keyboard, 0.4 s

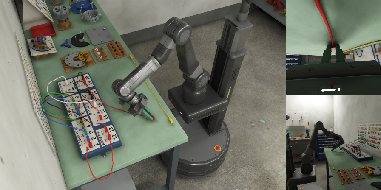R 27 1130 880, 66 71 -26, 37 0 93, 11. Base. Camera 1146, -1 74 67, 100 1 0

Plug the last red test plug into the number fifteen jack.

> a13 r45 w2 q1 j3 x11
